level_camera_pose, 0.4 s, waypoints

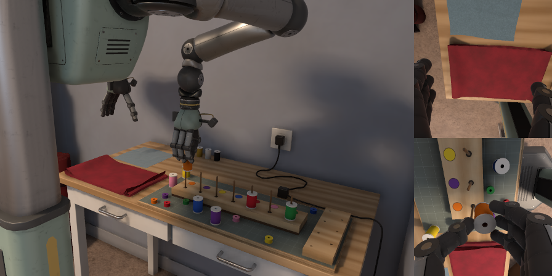R -47 342 971, -1 100 -4, -47 -4 -88, 24, tips 0 -20 144, 23 17 146, 0 23 147, -23 17 146. L -327 289 1271, 0 100 0, 85 0 -53, 126, tips 0 76 145, 23 -74 147, 0 -74 147, -23 -74 147. Base. Camera 501, 1 28 96, 100 -3 0
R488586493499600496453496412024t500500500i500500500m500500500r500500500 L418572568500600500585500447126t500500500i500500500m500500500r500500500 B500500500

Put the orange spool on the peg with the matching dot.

R483586497498600497449496414010t500504498i500499500m500491498r500499500
